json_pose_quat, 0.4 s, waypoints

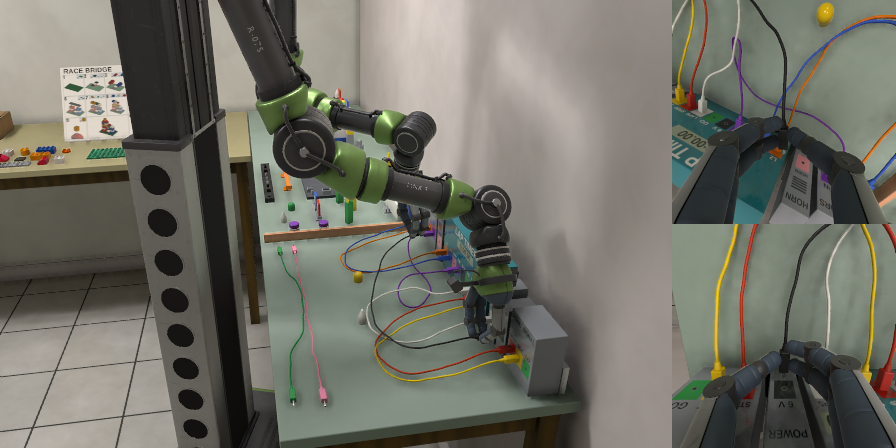R 519 -170 837, -8 3 -100, -47 88 6, 5, tips 0 -11 145, 12 11 147, -12 11 147. L 370 128 891, 20 -20 -96, -54 79 -28, 5, tips 0 11 145, 12 -11 147, -12 -12 146. Base. Camera 432 -1103 1508, -18 88 -44, 98 19 -2
{"right": {"position": [0.519, -0.170, 0.837], "rotation": [0.038, 0.241, -0.970, -0.023], "gripper": 0.005, "thumb": [0.000, -0.011, 0.145], "index": [0.012, 0.011, 0.147], "middle": [-0.012, 0.011, 0.147]}, "left": {"position": [0.370, 0.128, 0.891], "rotation": [0.067, -0.295, 0.945, -0.127], "gripper": 0.005, "thumb": [0.000, 0.011, 0.145], "index": [0.012, -0.011, 0.147], "middle": [-0.012, -0.012, 0.146]}, "base": [0.000, 0.000, 0.000]}

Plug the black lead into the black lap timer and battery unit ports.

{"right": {"position": [0.526, -0.166, 0.838], "rotation": [0.023, 0.255, -0.967, -0.019], "gripper": 0.000, "thumb": [0.000, -0.004, 0.141], "index": [0.012, 0.005, 0.144], "middle": [-0.012, 0.003, 0.144]}, "left": {"gripper": 0.000, "thumb": [0.000, 0.004, 0.142], "index": [0.012, -0.004, 0.144], "middle": [-0.012, -0.005, 0.144]}}
